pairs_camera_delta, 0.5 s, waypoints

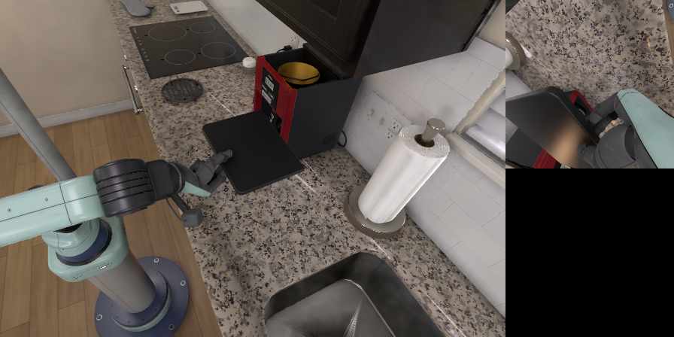R -55 -19 597, 63 -60 49, -4 60 80, 10, tips 14 33 124, 21 58 125, 4 57 125, -10 43 56, -22 42 51. Camera 719, 5 -65 -76

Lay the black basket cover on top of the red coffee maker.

position x=+29 y=-113 z=+14 rotation rx=-1.0 ry=-3.0 rz=-3.3 grip=-10 thumb thumb_x=+3 thumb_y=+32 thumb_z=-14 index index_x=-2 index_y=-18 index_z=-8 middle middle_x=+1 middle_y=-14 middle_z=-8 ring ring_x=+0 ring_y=+0 ring_z=+0 little little_x=+0 little_y=+0 little_z=+0
